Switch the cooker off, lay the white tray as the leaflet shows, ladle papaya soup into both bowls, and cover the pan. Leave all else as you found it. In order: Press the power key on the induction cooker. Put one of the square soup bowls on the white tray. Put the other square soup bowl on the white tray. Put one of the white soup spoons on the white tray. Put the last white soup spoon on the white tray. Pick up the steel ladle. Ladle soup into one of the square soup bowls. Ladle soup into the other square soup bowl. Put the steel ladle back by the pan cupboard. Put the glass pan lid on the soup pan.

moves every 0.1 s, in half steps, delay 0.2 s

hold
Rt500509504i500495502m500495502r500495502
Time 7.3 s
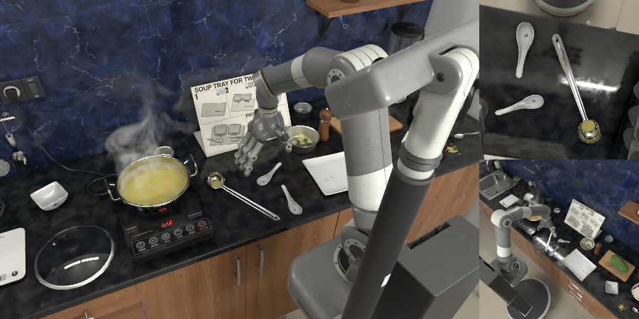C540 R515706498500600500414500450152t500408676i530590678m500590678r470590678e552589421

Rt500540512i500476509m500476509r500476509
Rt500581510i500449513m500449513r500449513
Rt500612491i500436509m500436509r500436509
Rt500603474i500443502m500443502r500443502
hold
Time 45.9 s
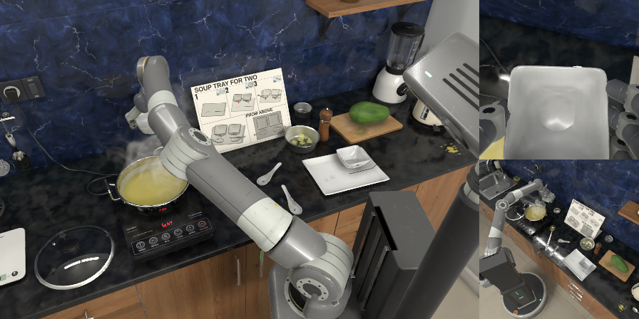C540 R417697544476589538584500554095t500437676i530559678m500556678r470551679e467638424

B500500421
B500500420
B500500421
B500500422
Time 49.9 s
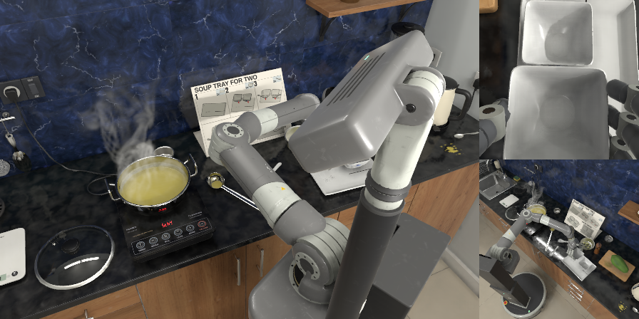C540 R581744546544589513529500404095t500437676i530559678m500556678r470551679e487665464

R504524500
R502534502
R500540502
R500532500
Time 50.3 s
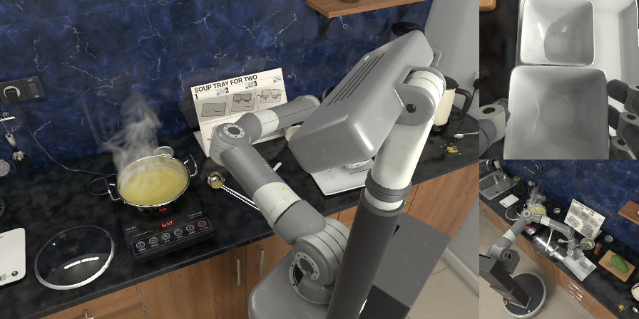C540 R582747546544589513529500404095t500437676i530559678m500556678r470551679e487667464

R500522498
R500514500
R500510500t500509500i500492500m500493500r500496500
Rt500503500i500497500m500498500r500499500
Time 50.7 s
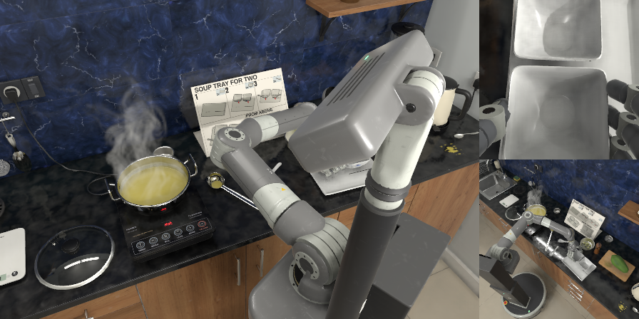C540 R582754546544589513529500404095t500437676i530559678m500556678r470551679e488671465

Rt500499500i500501500m500501500r500501500
Rt500498500i500502500m500502500r500502500
Rt500497500i500503500m500503500r500504500
Rt500496500i500504500m500504500r500505500
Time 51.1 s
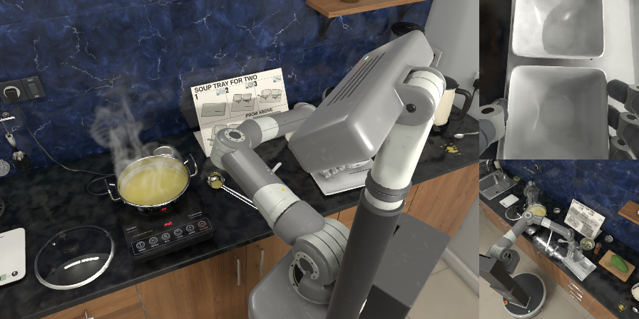C540 R582755546544589513529500404097t500436676i530559678m500557679r470552679e488671465

Rt500488500i500511500m500512500r500517500
Rt500492500i500509500
Rt500496500
Rm500503499r500504499
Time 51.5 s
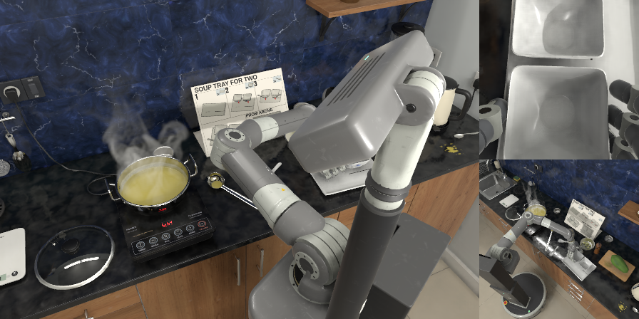C540 R582755546544589513529500404108t500431676i530565678m500562679r470559679e488671465

hold
hold
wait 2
R500490500
R500478500
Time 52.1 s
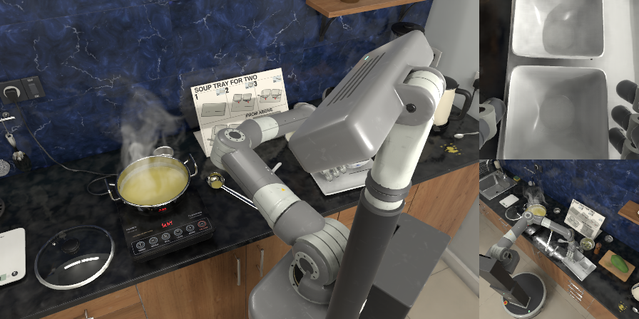C540 R582755546544589513529500404119t500427676i530570678m500570678r470570678e488671465

R498456500
R490440498500498502500t500505500i500496500m500495500r500496500
R462442496496490506500t500513500i500489500m500487500r500488500e486458482
R432454493492480508500i500489500m500487500r500488500
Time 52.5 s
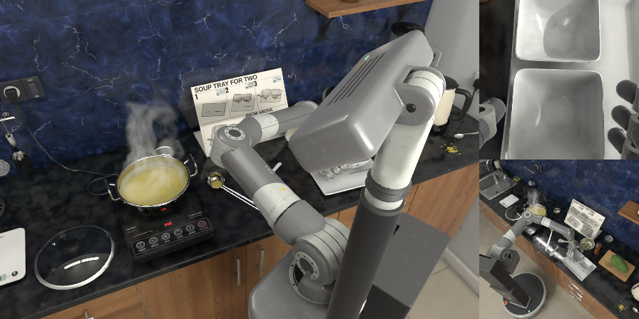C540 R582750546544589513529500404120t500427676i530570678m500570678r470570678e488668465

R406468493492474510500i500489500m500487500r500488500
R390482491492470512500t500504500i500488500m500487500r500488500
R384494489492468512500t500504500i500488500m500488500r500488500
R384502491492468512500t500506499i500488500m500488500r500488500
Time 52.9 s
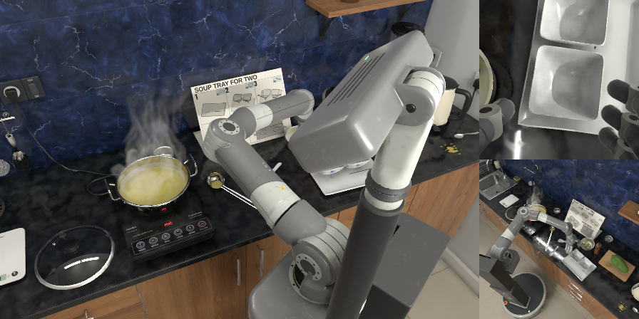C540 R568740545537592515542498409095t500439676i530559678m500557678r470558678e483658458

R388514491494470512500t500509499i500488500m500488500r500488500
R396522493494470510500t500509500i500488500m500488500r500488500
R418524493496476508500t500512500i500488500m500488500r500488500
R444522496498484506500t500512500i500488500m500495500r500488500
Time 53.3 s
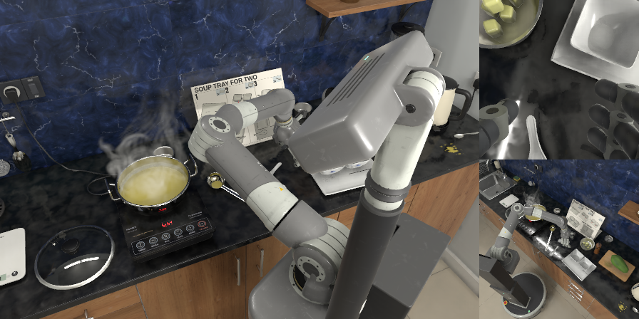C540 R543740543525595518562498422075t500444676i530545678m500542678r470544678e476649449

R472512498498492504500t500512500i500495500m500495500r500495500
Rt500512500i500495500m500496500r500496500
R500500500500500502500t500512500r500498500
Rt500501500m500499500
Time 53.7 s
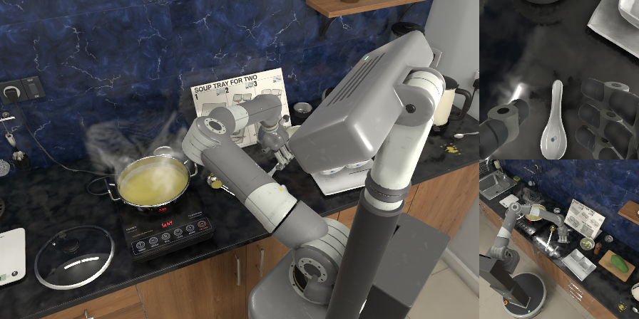C540 R529744542519596519572499431052t500457676i530531678m500532678r470531678e474647445

Rt500504498i500496499m500496499r500496499
R500506500t500501500i500499500m500500501r500499500
R500516500500502500500t500506499i500498499m500498500r500498500
R502530500500504500500t500509498i500497499m500497499r500497499
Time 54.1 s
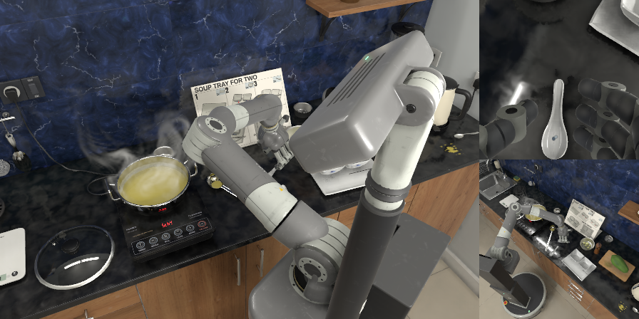C540 R529744542518597519573500431041t500464676i530529678m500528678r470528678e474647445

R500542500t500500501i500501500m500501500r500501500
R500546500t500501500i500499500m500499500r500499500
R500540498t500499502i500502501m500502501r500503501
R500530500t500500501e494524504
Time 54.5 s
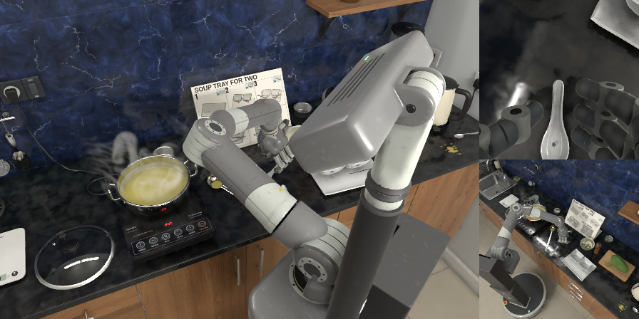C540 R529751542518597518571500430032t500471674i530526677m500526677r470526677e473651447

R500520500e494520502
R498512500m500501500e498506500
hold
hold
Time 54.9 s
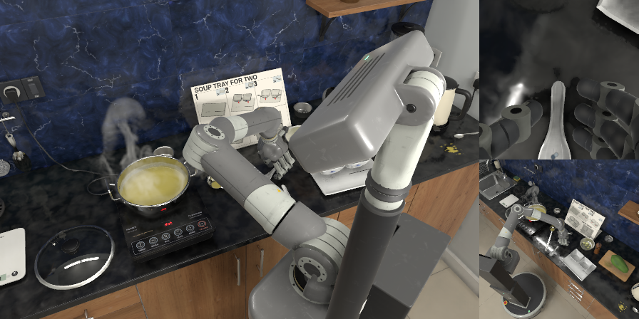C540 R529758542518597518571500430035t500469676i530528678m500528678r470528678e473656448

hold
Rt500506500i500495500m500495500r500495500
hold
Rt500506500i500495500m500495500r500495500
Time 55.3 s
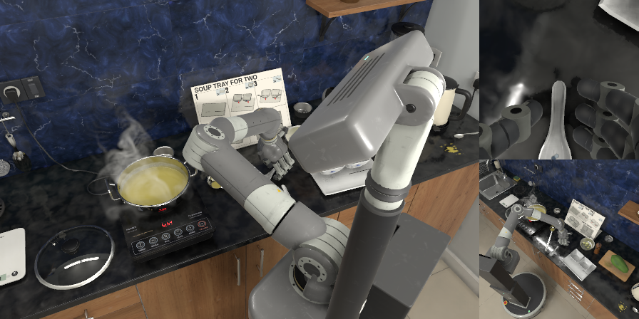C540 R529758542518597518571500430036t500469676i530528678m500528678r470529678e473655448

Rt500506500i500495500m500495500r500495500
Rt500506500i500495500m500495500r500495500
Rt500506500i500495500m500495500r500495500
Rt500506500i500495500m500495500r500495500
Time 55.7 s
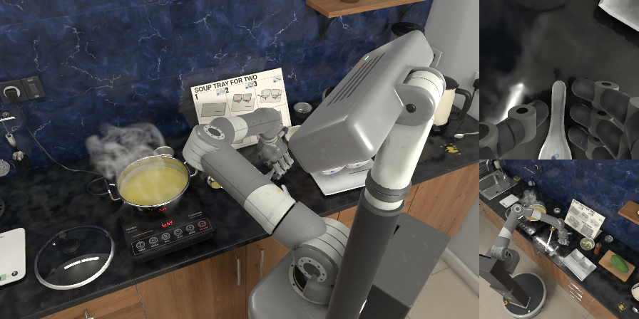C540 R529758542518597518571500430022t500477676i530521678m500522678r470522678e473655448

Rt500506500i500495500m500495500r500495500
Rt500501500i500498500m500495500r500499500
Ri500500499m500494500
Rt500505498i500497499m500499499r500497499
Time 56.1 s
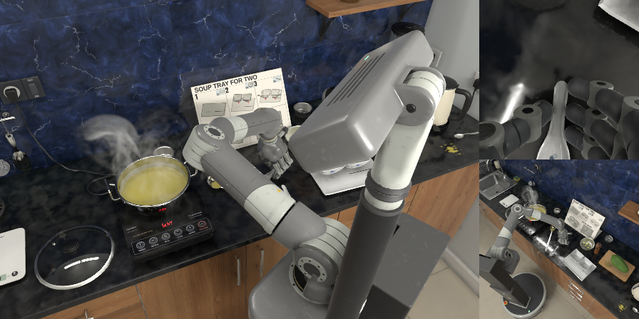C540 R529758542518597518571500430012t500481677i530517679m500516678r470518679e473655448

Rt500510496i500495498m500498498r500495498
Rt500513495i500494498m500497498r500494498
Ri500494498m500495498r500494498
Rt500511496
